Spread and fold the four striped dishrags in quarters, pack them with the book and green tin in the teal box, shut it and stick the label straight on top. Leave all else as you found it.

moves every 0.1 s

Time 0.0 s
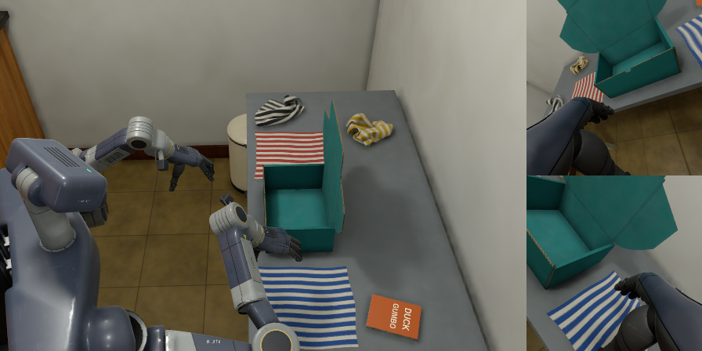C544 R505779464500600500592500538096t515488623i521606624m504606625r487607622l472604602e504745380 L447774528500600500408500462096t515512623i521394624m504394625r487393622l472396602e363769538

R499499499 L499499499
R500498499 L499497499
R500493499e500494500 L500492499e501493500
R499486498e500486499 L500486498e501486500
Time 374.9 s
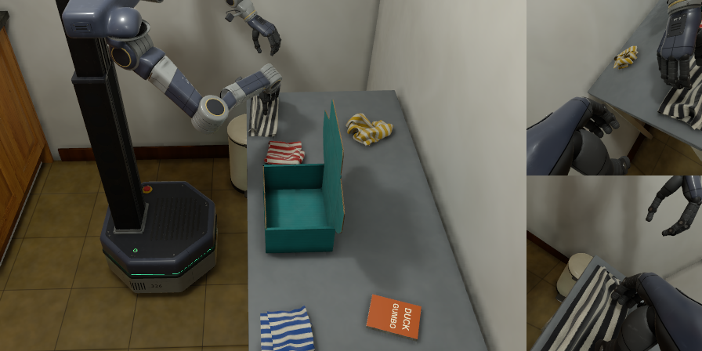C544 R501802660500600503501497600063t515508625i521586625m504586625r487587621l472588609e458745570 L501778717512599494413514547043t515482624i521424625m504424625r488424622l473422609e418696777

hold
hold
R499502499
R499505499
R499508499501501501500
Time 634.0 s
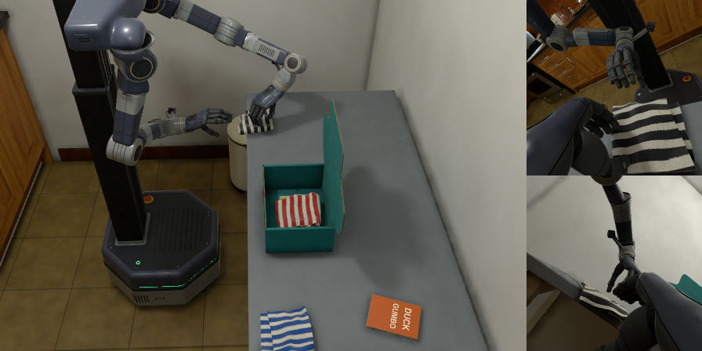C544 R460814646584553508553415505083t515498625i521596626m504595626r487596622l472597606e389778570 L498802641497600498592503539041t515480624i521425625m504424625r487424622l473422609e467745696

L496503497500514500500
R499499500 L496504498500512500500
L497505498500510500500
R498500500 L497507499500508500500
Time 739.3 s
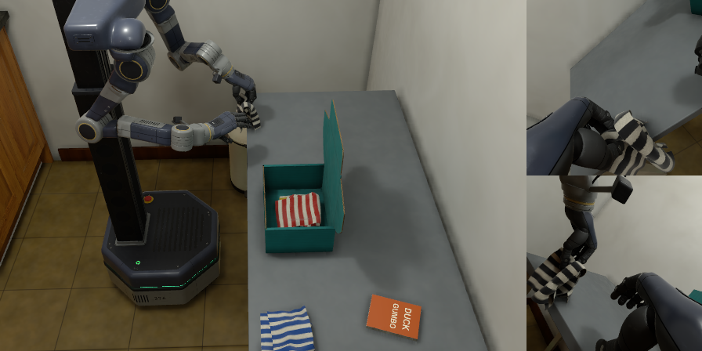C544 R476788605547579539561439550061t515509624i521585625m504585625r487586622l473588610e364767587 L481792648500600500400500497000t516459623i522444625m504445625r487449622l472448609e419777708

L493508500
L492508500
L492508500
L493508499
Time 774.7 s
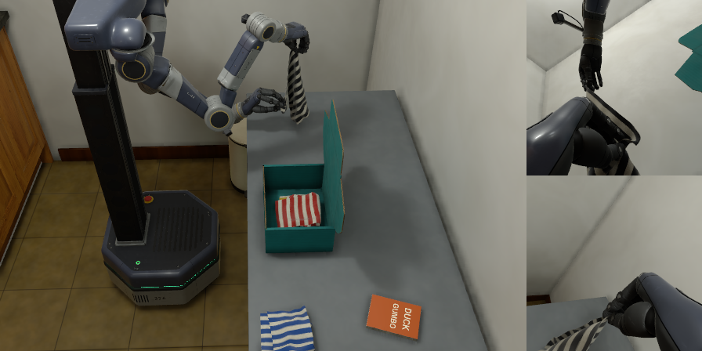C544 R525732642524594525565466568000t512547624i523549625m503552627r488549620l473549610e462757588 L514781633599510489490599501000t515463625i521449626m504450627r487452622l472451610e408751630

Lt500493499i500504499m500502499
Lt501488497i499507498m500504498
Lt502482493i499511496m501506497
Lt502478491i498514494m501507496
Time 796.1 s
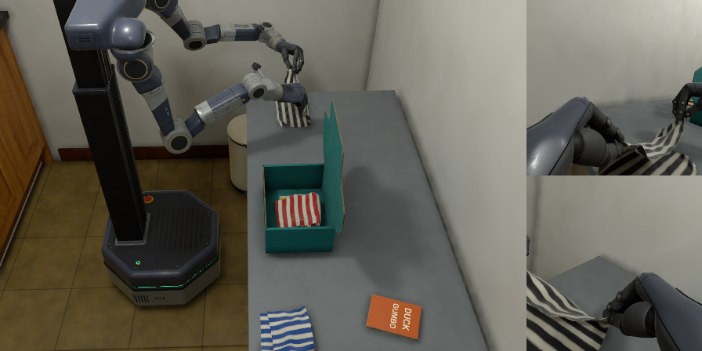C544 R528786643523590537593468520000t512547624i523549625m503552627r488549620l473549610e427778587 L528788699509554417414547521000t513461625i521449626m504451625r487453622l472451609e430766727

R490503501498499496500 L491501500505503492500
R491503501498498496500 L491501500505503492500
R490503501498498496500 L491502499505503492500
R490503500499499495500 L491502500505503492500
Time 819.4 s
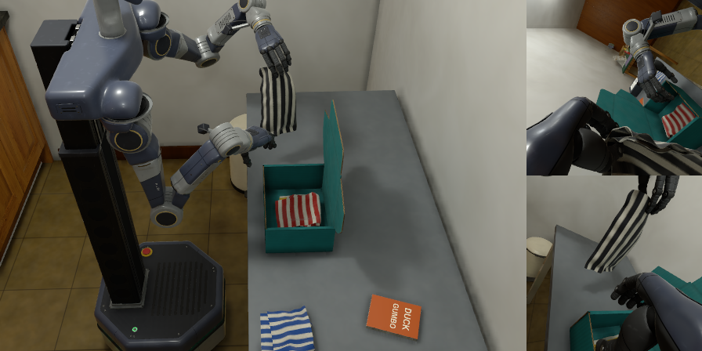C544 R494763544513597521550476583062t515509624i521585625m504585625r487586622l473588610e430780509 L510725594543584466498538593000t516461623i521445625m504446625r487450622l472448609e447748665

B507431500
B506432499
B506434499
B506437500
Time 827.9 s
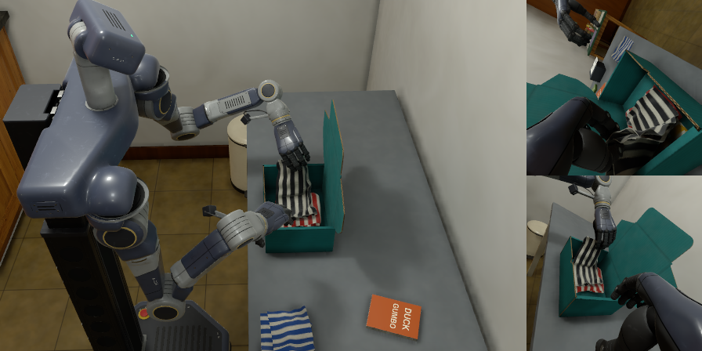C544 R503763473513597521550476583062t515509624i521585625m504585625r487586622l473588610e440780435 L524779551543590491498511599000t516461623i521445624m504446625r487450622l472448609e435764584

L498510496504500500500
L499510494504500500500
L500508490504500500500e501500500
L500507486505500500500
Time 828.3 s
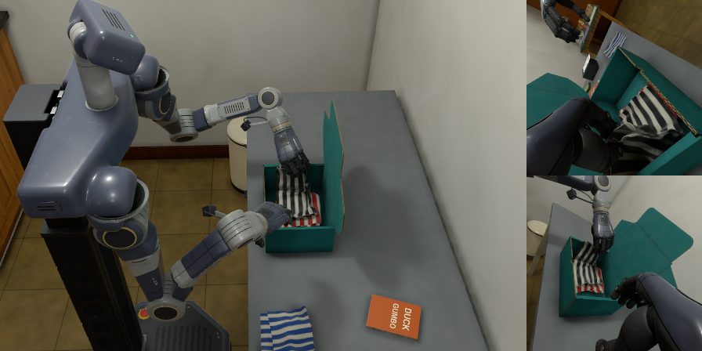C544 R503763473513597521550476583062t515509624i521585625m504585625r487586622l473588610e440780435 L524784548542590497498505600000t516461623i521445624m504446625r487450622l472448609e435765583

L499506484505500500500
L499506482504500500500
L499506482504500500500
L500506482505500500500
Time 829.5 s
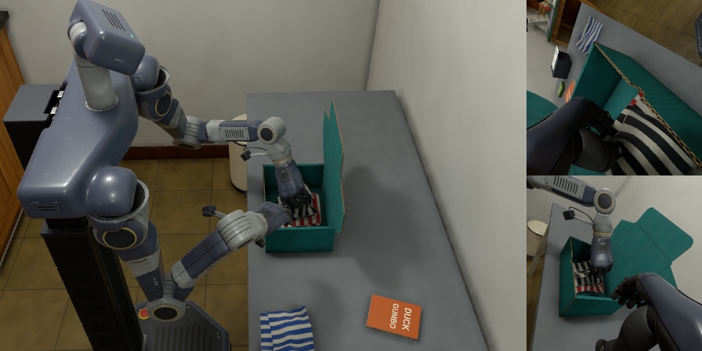C544 R503763473513597521550476583062t515509624i521585625m504585625r487586622l473588610e440780435 L524796529542589518498481598000t516461623i521445624m504446625r487450622l472448609e440768578

L499511494504500500500
L499510496503500500500
L499508497503500500500e503498501
L499505498
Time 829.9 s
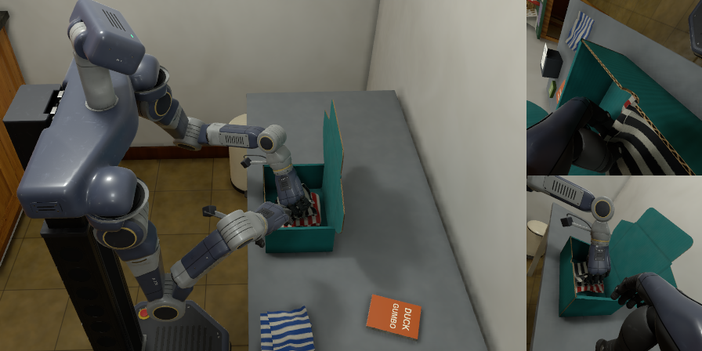C544 R503763473513597521550476583062t515509624i521585625m504585625r487586622l473588610e440780435 L524800528542588523498476597000t516461623i521445624m504446625r487450622l472448609e441768577

L499502499501500500500
hold
hold
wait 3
L500499501
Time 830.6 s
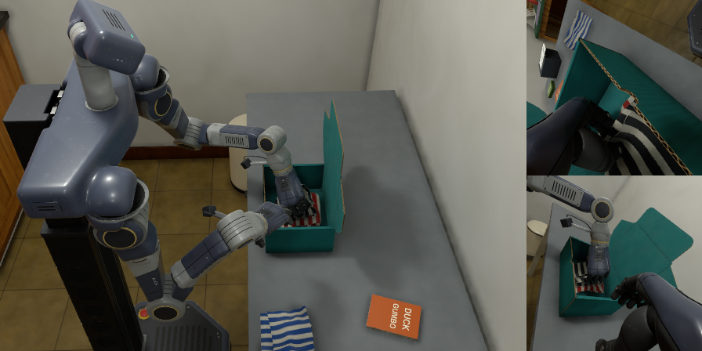C544 R503763473513597521550476583062t515509624i521585625m504585625r487586622l473588610e440780435 L524800528542588523498476597000t516461623i521445624m504446625r487450622l472448609e441768577

hold
hold
hold
L499500496
L499501493
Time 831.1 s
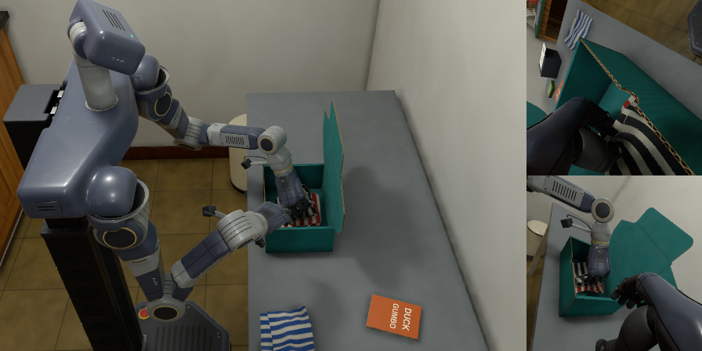C544 R503763473513597521550476583062t515509624i521585625m504585625r487586622l473588610e440780435 L524800527542588523498476597000t516461623i521445624m504446625r487450622l472448609e441768577

L499501493
L499501494
L499500494t500499500i500501500m500500499r500497500l500497500
L499499495t500504501i500496501m500495500r500492500l499494500
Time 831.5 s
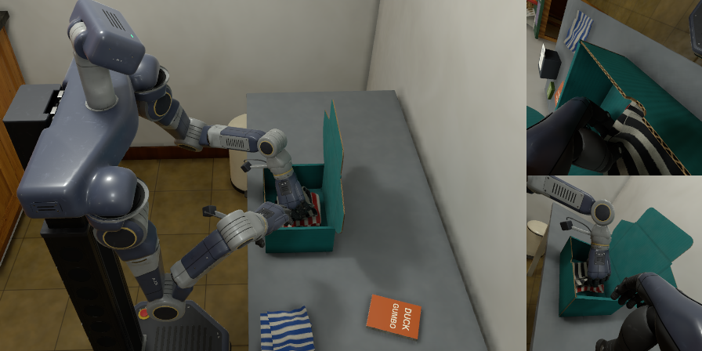C544 R503763473513597521550476583062t515509624i521585625m504585625r487586622l473588610e440780435 L524801525542588523498476597001t516461623i521445625m504445625r487448622l472446609e442768576

L499497495t499509502i500491501m500491501r501490500l500489500
L499497494t499507502i500493501m500494501r500491500
L499497493t500509501i500491500m500492500r500491500l501491500
L499497493t500503500i500497500m500497500r500495500
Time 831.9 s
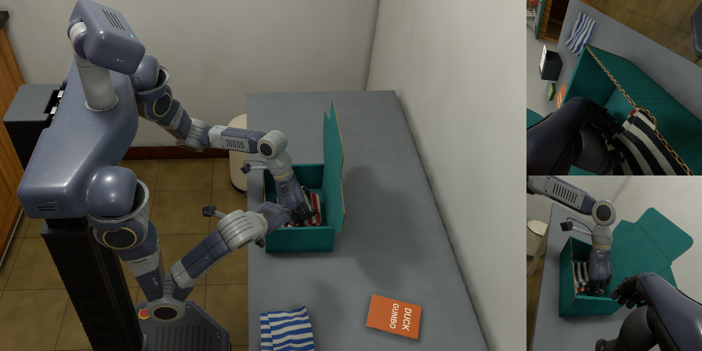C544 R503763473513597521550476583062t515509624i521585625m504585625r487586622l473588610e440780435 L524800522542588523498476597020t515471625i521435625m504436625r487436622l472435609e444768575

L500496493t500507500i500493500m500492500r500491500l500491500
L500496493t500502500i500498500m500498500r500497500l500497500
L499495494t500507500i500494500m500494500r500493500l500493500
L499493494
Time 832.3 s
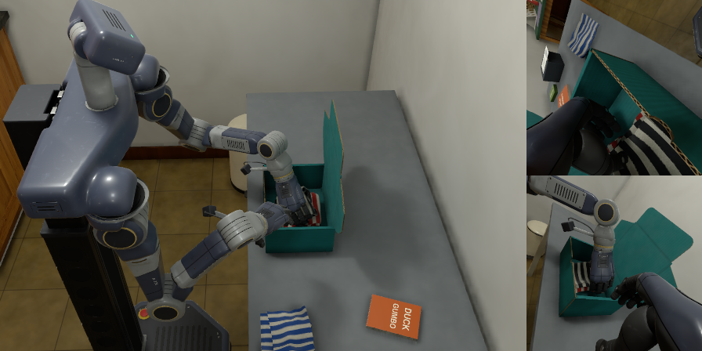C544 R503763473513597521550476583062t515509624i521585625m504585625r487586622l473588610e440780435 L524798519542588523498476597031t515476625i521430626m504430625r487429622l472427609e446767575

L499490495
L499488497
L499492498
hold
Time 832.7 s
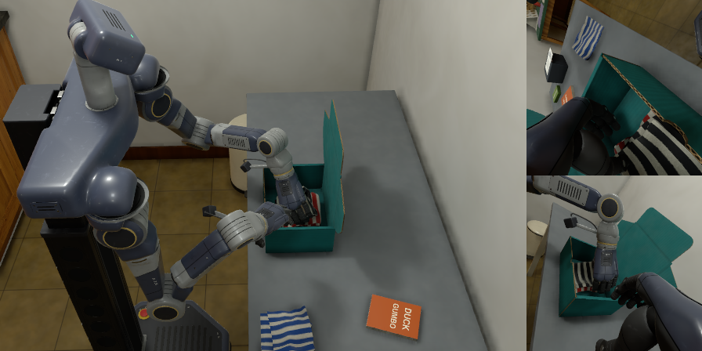C544 R503763473513597521550476583062t515509624i521585625m504585625r487586622l473588610e440780435 L524794518542588523498476597036t515479625i521428626m504428625r488427622l472425609e448766575

L499499500
hold
Li500499500m500499500
L499495501499500501500
L499490501497500502500t500501500i500499500m500499500r500499500l500499500
L499484502495499503500m500499500
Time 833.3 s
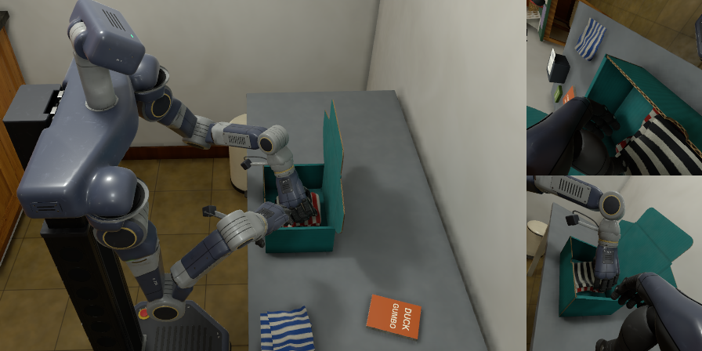C544 R503763473513597521550476583062t515509624i521585625m504585625r487586622l473588610e440780435 L524792518540589521498478597038t515479625i521427626m504427626r488427622l472425609e449766576

L498479503494498504500t500502500i500498500m500498500r500498500l500498500
L497476503494497505500
L497475503493497506500t500502500m500498500r500498500l500498500
L496476504493497506500
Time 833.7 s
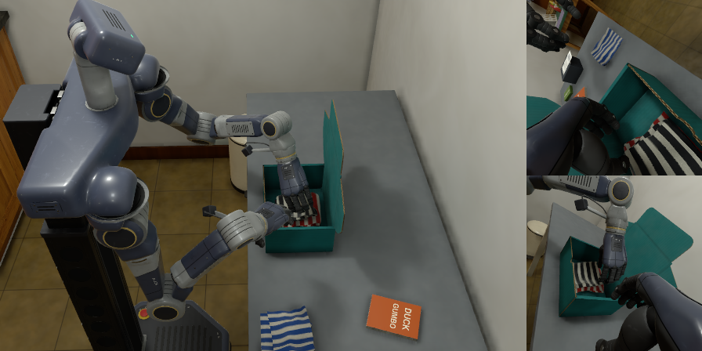C544 R503763473513597521550476583062t515509624i521585625m504585625r487586622l473588610e440780435 L523783520533594514495487599041t515481625i521425626m504425626r487425622l472423609e452763578

L494478505493496506500t500502500i500499500
L492478505493496505500r500499500
L490478505494496506500i500498500m500499500r500499500l500499500
L488479506494496506500e500494507
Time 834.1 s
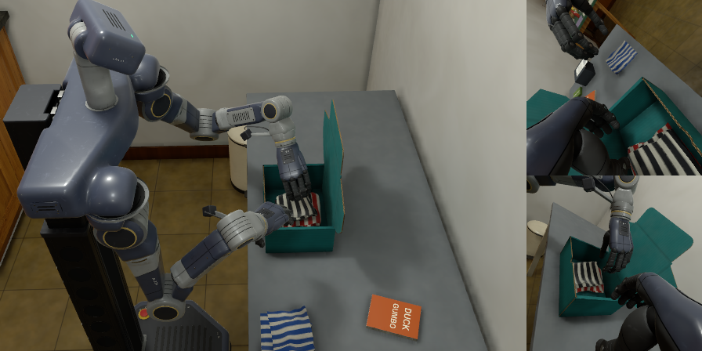C544 R503763473513597521550476583062t515509624i521585625m504585625r487586622l473588610e440780435 L520773522523597505490497599044t515483625i521424626m504424626r487423622l472422609e453761580

L486480506493495506500t500501500m500499500r500499500l500498500
L484482506494495506500
L484484505495496506500m500499500r500499500
L487487504496497504500
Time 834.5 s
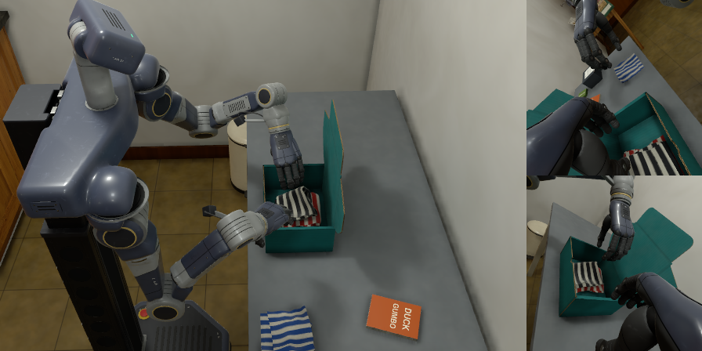C544 R503763473513597521550476583062t515509624i521585625m504585625r487586622l473588610e440780435 L513765524514599497483505598046t514483625i521423626m504423626r487422622l472420609e451760582

L491491502497497503500t501501500
L495496501
hold
hold
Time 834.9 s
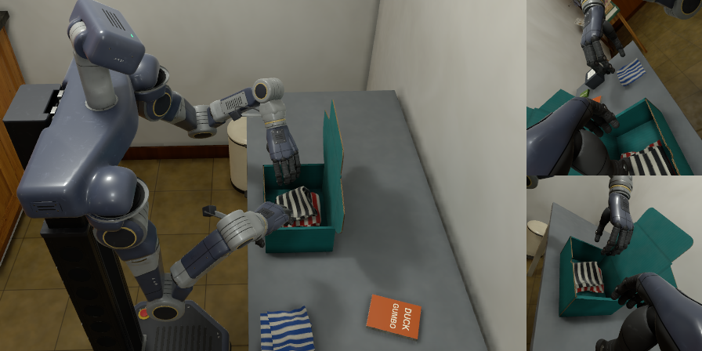C544 R503763473513597521550476583062t515509624i521585625m504585625r487586622l473588610e440780435 L511763525512599495481507598047t515484625i521423626m504422626r487422622l472420609e450760582

R497500494501501499500t500499500m500501500 L498500494500499500500
R494501487502502499500t500498500i500501500r500501500 L497499488500497501500
R492503480503504498500m500501500 L496499482499495502500
R490504475504505497500t500498500i500502500m500502500r500502500l500502499 L495500477499493502500
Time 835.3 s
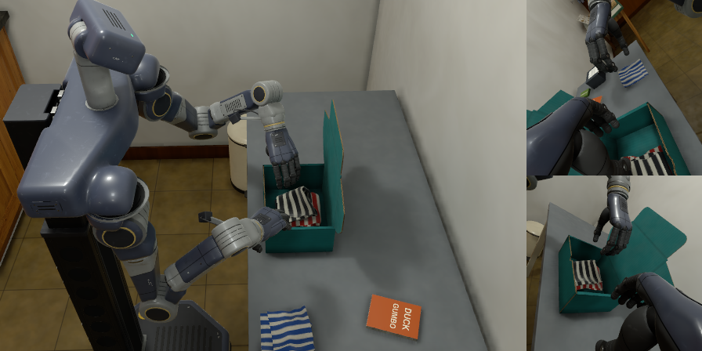C544 R501764468515596523553472580064t515507624i521586625m504586625r487587622l473588610e434781434 L510763521510599495476508597047t515484625i521423626m504422626r487422622l472420609e451761580

R487505469504505497500 L495501472499492502500
R485507465505506497500t500498500i500502500m500502500r500502500l500503499 L495501468499490503500
R484510463506507496500l499504499 L495502463499489503500e511502489
R483511463506508495500t500497500i500503500m500502500r500502500l499505499 L495502460499488503500e513501488
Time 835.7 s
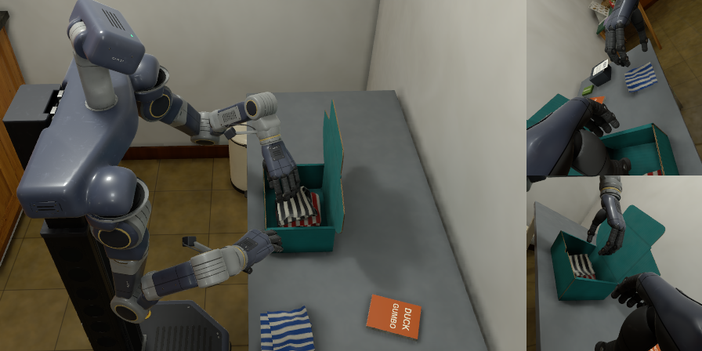C544 R495767453523593529558463573067t515506624i521588625m504588625r487589622l473589609e418781435 L508764507507600495462507592047t515484625i521423626m504422626r487422622l472420609e455763576

R483512466506508494500i500502500 L496503460499487502500e515502485
R483513470506508494500i500502500m500502500r500502500l500503499 L497503461499486502500
R483514475506508495500 L499504462499486502500
R484515479506508495500t500499500i500501500m500502500r500502500 L500505462499486501500
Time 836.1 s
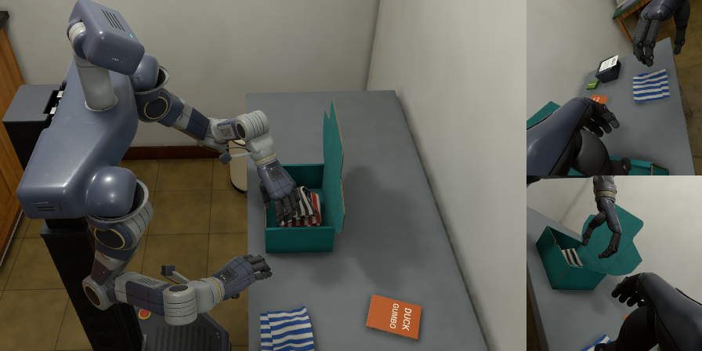C544 R488772440535587534563451561072t515503624i521590625m504590625r487591622l473592608e402776443 L507765489504600495443506582047t515484625i521423626m504422626r487422622l472420609e462763568

R484517481506507494500i500501500 L501508462500485501500
R485516484505506494500 L502509464500486501500
R491510490503504496500e485491507 L501506478500491500500
Re488494496
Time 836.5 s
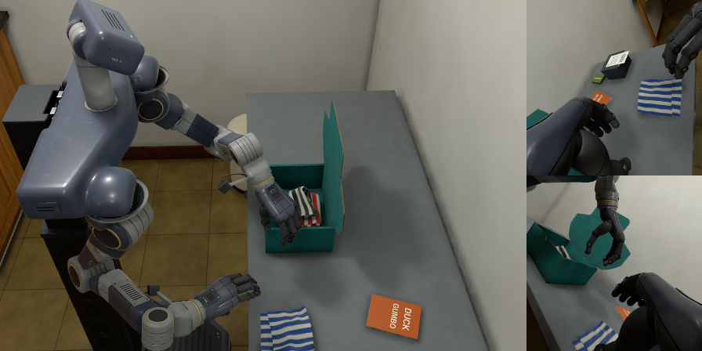C544 R483778433546581537563441551074t515503624i521591625m504591625r487592622l473593608e392771449 L507769475503600496429505570047t515484625i521423626m504422626r487422622l472420609e469762558

R499500501e490496491
R497503499500501499500t500499500i500501500e486494493 L500502495500498500500
R491511493503504496500e478487498 L503509480500491500500
R488515489504506495500e475484498 L504512473501488500500
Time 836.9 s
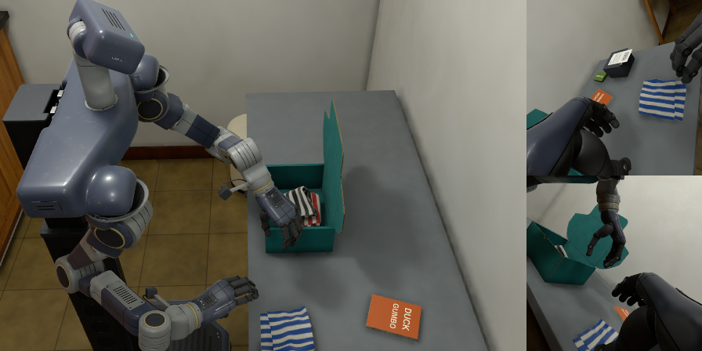C544 R482780432549579537563439548075t515502624i521592625m504591625r487592622l473593608e385767447 L508771471503600496424505565047t515484625i521423626m504422626r487422622l472420609e470762554

R492509492e481488493 L501507482
R497502498501501499500e487493489
R499500501m500501500r501501500l500501500e489493488 L499500501499500500500
R495507498501502497500e491492497 L502506491500495500500
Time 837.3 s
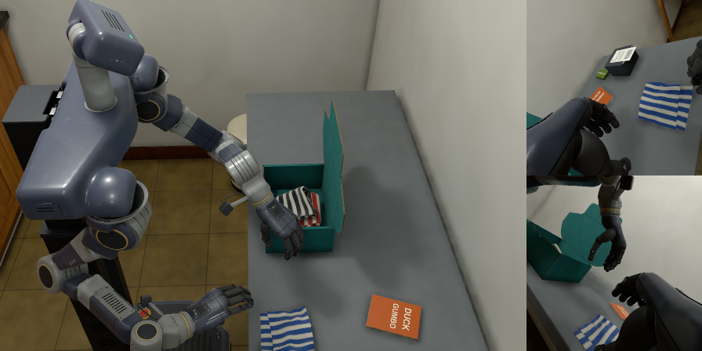C544 R480783430552577537563436544075t515502624i521592625m504592625r487592622l473593608e378763443 L509773466504600497421505561047t515484625i521423626m504422626r487422622l472420609e472762550

R489516493503505494500t500499500i500501500m500501500r500501500e493492510 L504515475501488501500
R486522491505508493500l500502499e493491513 L505521466501486501500
R485523492505508492500e491490509 L506522465500486500500
R489516496503505494500e490490497 L504515476500490499500
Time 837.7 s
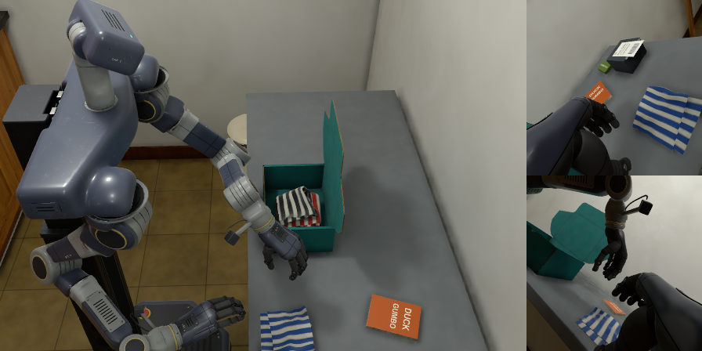C544 R475791426564568536560427534076t514501624i521593625m504592625r487593622l473593608e375759447 L511781453502600499410503544047t515484625i521423626m504422626r487422622l472420609e475760538

R496506499501502498500e488490485
Re487490479 L499500500
Re487489478
Rm500501500r500501500e489489479
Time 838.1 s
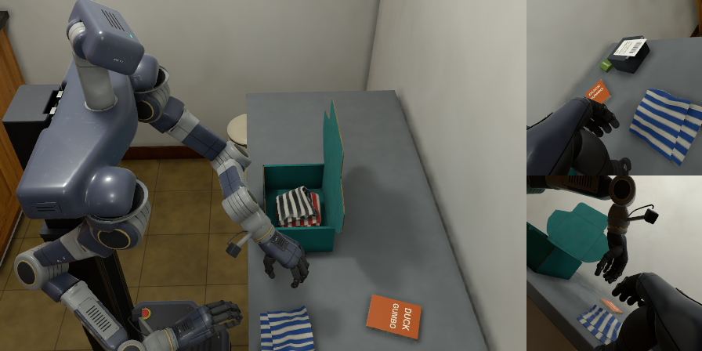C544 R474793426565567535559426532077t514501624i521593625m504592625r487593622l473592608e369754439 L512783451503600499409503541047t515484625i521423626m504422626r487422622l472420609e476760535

R494507500501503498500e494493494 L501507491500496500500
R488516500503506494500e500499513 L503517477500490500500
R484522502504509491500e505503524 L504523469500488500500
R482524504504510491500e507504526 L504527468500488500500
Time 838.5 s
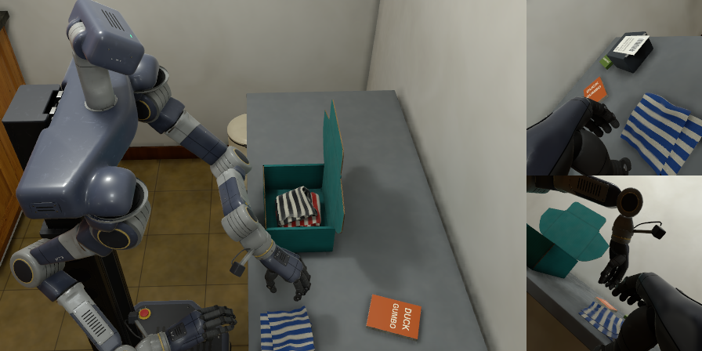C544 R470799426573560531555420524077t514501624i521593625m504593625r487594622l473592608e369753442 L513789442503600500405503530047t515484625i521423626m504422626r487422622l472420609e476758526

R485522506503509493500e505503516 L503528474499490499500
R490519508502507495500e502501504 L502527483499493499500
R494515508501504497500e501501500 L501525492
R497511508500502499500e502502501 L499522498
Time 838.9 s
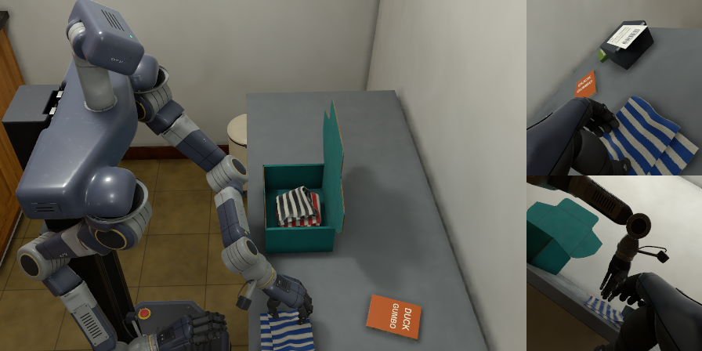C544 R466807428581553525551415515077t514501624i521593625m504593625r487594622l473592608e370754446 L515802433503600500402503519047t515484625i521423626m504422626r487422622l472420609e474757517

R499508507500501500500 L498518501
R499506506 L499514501
L499508501
R499500502 L499503501500499500500
